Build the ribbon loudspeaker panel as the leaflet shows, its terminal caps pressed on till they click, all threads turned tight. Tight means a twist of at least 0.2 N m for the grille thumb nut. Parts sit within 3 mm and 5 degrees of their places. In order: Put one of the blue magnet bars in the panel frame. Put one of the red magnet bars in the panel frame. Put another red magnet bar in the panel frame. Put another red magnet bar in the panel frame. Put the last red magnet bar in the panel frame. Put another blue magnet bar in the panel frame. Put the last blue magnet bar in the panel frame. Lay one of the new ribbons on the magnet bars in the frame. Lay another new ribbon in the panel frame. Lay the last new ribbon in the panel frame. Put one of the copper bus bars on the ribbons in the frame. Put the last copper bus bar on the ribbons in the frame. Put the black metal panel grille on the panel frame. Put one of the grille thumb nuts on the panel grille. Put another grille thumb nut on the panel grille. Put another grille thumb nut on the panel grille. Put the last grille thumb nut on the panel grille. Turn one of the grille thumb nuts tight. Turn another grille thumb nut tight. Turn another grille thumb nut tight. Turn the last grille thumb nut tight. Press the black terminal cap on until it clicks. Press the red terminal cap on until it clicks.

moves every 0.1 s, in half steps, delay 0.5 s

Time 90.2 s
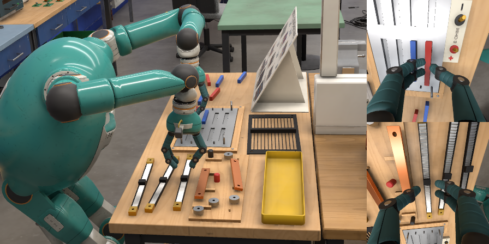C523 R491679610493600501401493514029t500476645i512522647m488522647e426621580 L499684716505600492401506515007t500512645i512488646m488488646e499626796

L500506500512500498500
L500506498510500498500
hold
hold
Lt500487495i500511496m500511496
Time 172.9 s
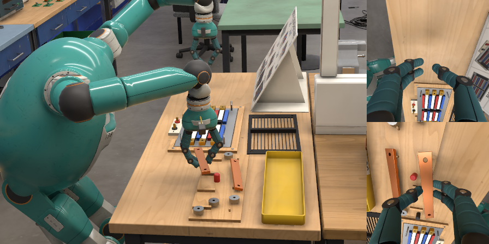C523 R504677611500600499401500483017t500482645i512516647m488516646e433622582 L512663781500600500599500485017t500517646i512484647m488483647e464614837

R504494589500440500500
R504494589500442500500e559492539
R504496589502442500500
R504496589502442500500
R504498581500446500500
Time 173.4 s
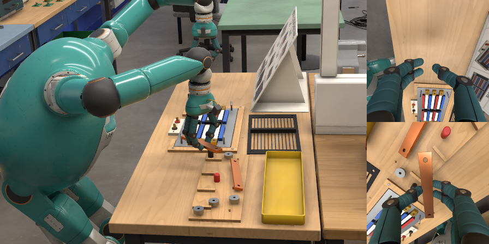C523 R505676636500600500426500433017t500482645i512516647m488516646e446622587 L512662781500600500599500485017t500517646i512484647m488483647e464614837

R503510555500464500500
R501520526502484500500
R499516506
R500504500500498500500
R500498500500500500500
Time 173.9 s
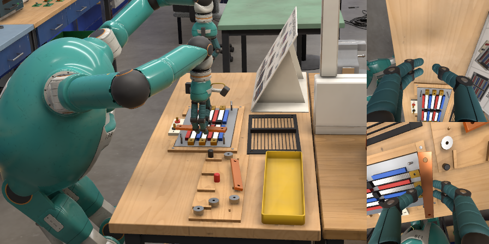C523 R506675660500600500472500404017t500482645i512516647m488516646e462621597 L512662781500600500599500485017t500517646i512484647m488483647e464614837

hold
hold
hold
hold
R504504497497500505500
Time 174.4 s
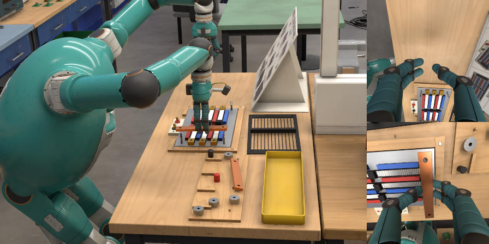C523 R507678666500600500484500401017t500482645i512516647m488516646e468623601 L512662781500600500599500485017t500517646i512484647m488483647e464614837

R505510497495500507500
R504510499497500507500
R500508500
R498508500
R498508500
R500506500
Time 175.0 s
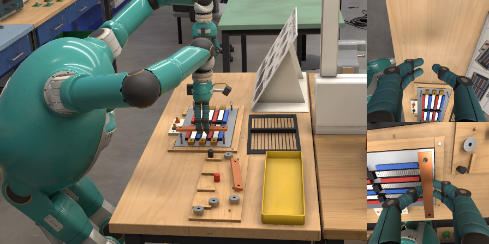C523 R507679665498600499484498401017t500482645i512516647m488516646e468623602 L512662781500600500599500485017t500517646i512484647m488483647e464614837

R500508500
R500510500
R500514500
R500516500
R500514500
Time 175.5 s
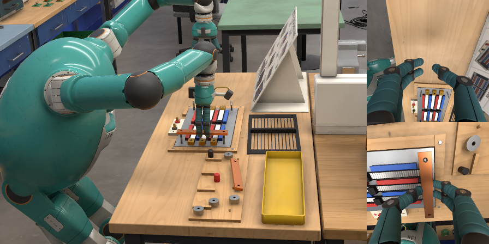C523 R507681665496600498484498401017t500482645i512516647m488516646e469624602 L512662781500600500599500485017t500517646i512484647m488483647e464614837

R500508500e500496502
hold
hold
hold
R500500500t500513495i500489496m500489496
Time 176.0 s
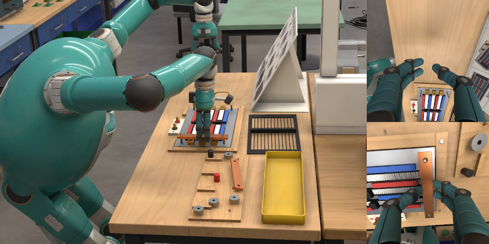C523 R507685665496600498484497401017t500482645i512516647m488516646e470626602 L512663781500600500599500485017t500517646i512484647m488483647e464614837

Rt500504499i500496499m500496499
Rt500499500i500501500m500501500
R500496500t500498500i500502500m500502500
R500486500t500497500i500503500m500503500
R500470500t500497500i500503500m500503500
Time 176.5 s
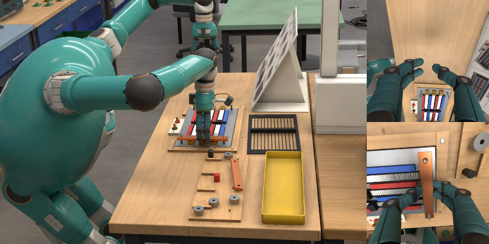C523 R507686665496600498484497401017t500482645i512516647m488516646e470626602 L512663781500600500599500485017t500517646i512484647m488483647e464614837

R500452500i500504500m500504500
R500442500t500499500
R500452500i500502499
R500470500
R500486500
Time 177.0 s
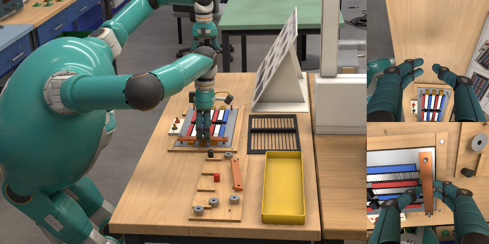C523 R507684665496600498484498401023t500479645i512519647m488519647e470625602 L512663781500600500599500485017t500517646i512484647m488483647e464614837

hold
hold
hold
Rt500497501i500503501m500502501
Rt500484504i500515504m500515503
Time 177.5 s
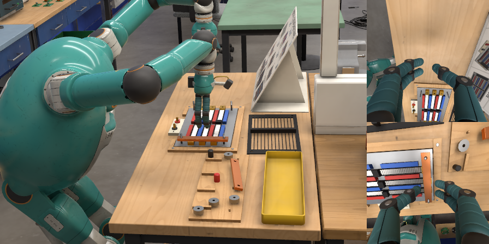C523 R507673665496600498484498401028t500477645i512522647m488522647e469621603 L512662781500600500599500485017t500517646i512484647m488483647e464614837

Rt500468504i500532504m500530503
Rt500456500i500543500m500543500
Rt500466497i500533497m500538497
Ri500522495
Rt500490497m500510497
Rt500495498
hold
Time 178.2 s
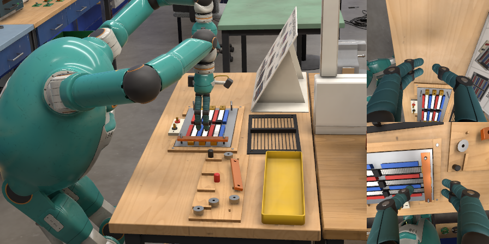C523 R507672665496600498484498401072t500455650i512544651m488543651e469621603 L512662781500600500599500485017t500517646i512484647m488483647e464614837

R503500495500494500500t500511500i500492500m500492500
R507500484500486500500t500512500i500488500m500488500
R511502475502478498500t500511500i500488500m500489500
R514502471502474498500t500507499i500489499m500490499
R516502466502470500500t500506499i500489499m500490499
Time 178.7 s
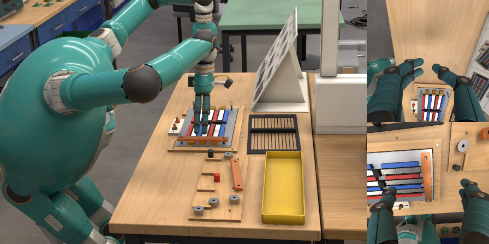C523 R507672665496600498484498401126t500426646i512573647m488574647e469621603 L512662781500600500599500485017t500517646i512484647m488483647e464614837

R519502462502464500500t500505500i500488500m500490500
R520502457502462500500t500506500i500487498m500489500
R520504457500462500500t500507500i500487493m500488497e485500487
R520504457500460498500t500508500i500487488m500489493
R520502457502460498500t500508500i500488487m500487486
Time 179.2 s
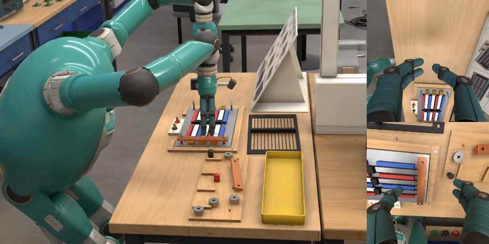C523 R510673659497600498501498400100t500440646i512557646m488558647e467622601 L512662781500600500599500485017t500517646i512484647m488483647e464614837

R520502457502460500500t500509496i500489491m500488487
R522502457500460498500t500509492i500490495m500489491
R520502457500460498500t500509489i500498499m500491497
R520502457502460498500t500512488i500497500m500497499
R520504457502462498500t500510491i500498500m500497499
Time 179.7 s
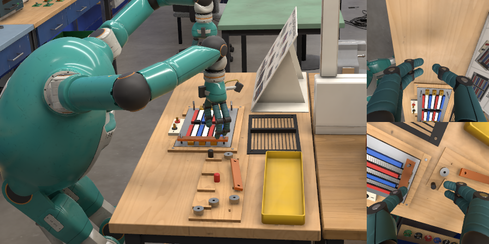C523 R515673648498600499537499407070t500450646i512535637m488540642e463623597 L512663781500600500599500485017t500517646i512484647m488483647e464614837

R520504457500462498500t500508495m500498500
R522502457500460498500t500506499
R520502457500460500500t500496503i500497499m500498499
R520504457500460498500t500502500i500499500m500499500
R520506459500460498500
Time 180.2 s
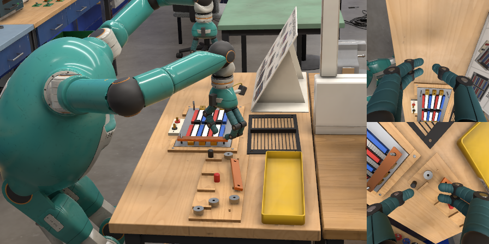C523 R520674636500600500568500427042t500467632i512526631m488526631e460625594 L512662781500600500599500485017t500517646i512484647m488483647e464614837

R520510459500462498500
R519514462500464498500i500501500e495502497
R516520466500470498500e500504498
R513522475500478498500m500501500e500506498
R507524486500486500500
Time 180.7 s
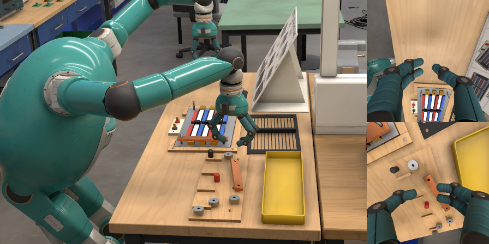C523 R526675624501600500590499457034t500472631i512523630m488523630e458627592 L512662781500600500599500485017t500517646i512484647m488483647e464614837

R503524493
R502520498498498500500
hold
hold
hold
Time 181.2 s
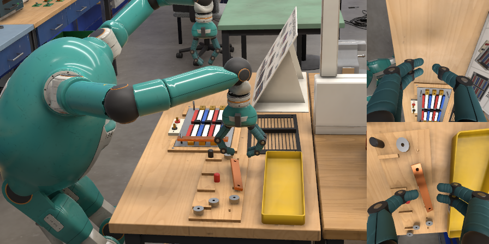C523 R530680616502600500598498483032t500475629i512524631m488524631e458629592 L512662781500600500599500485017t500517646i512484647m488483647e464614837

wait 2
R487508488
R477518476
R480530480502498500500
R490534490
R503524495500500500500
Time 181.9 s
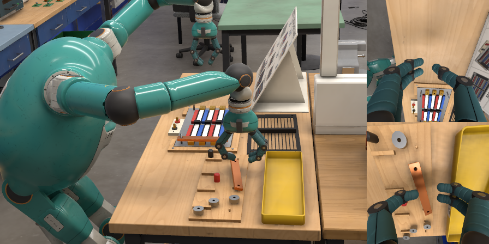C523 R530683615501600499599499485033t500475629i512524630m488524631e458630591 L512662781500600500599500485017t500517646i512484647m488483647e464614837

R512510498
R516502499
R516500499
R516498497
R514500497
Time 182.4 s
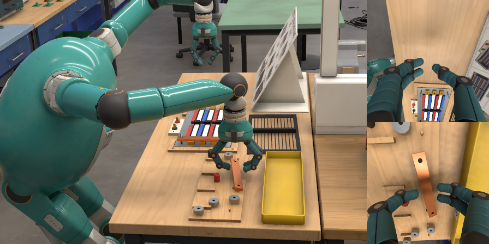C523 R526689611501600500599499486033t500475629i512524630m488524631e454631588 L512662781500600500599500485017t500517646i512484647m488483647e464614837

R514500497
R514500499
hold
R502500500
hold
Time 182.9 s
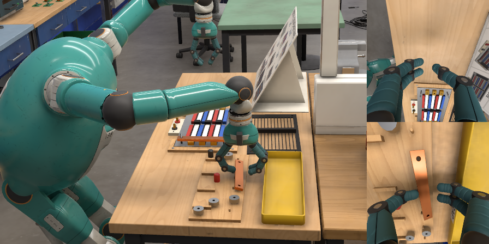C523 R530690611501600500599499485033t500475629i512524630m488524631e457632590 L512662781500600500599500485017t500517646i512484647m488483647e464614837

hold
hold
R486502503500504500500
R476504505500506500500
R480512504
R492520502
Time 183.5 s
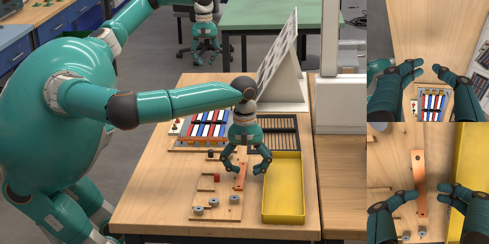C523 R532690610501600500599499485033t500474629i512524630m488524631e459633591 L512662781500600500599500485017t500517646i512484647m488483647e464614837

R500516500
hold
hold
hold
Rt500505500i500495500m500495500
